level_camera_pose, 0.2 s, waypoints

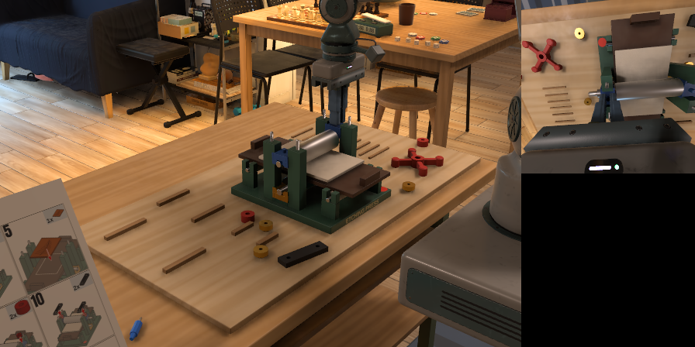R 146 459 1243, 1 100 0, -67 0 -74, 7. Base. Camera 615, -1 42 91, 100 2 0
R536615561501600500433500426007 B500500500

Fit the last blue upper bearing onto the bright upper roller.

R536616561501600500433500426000
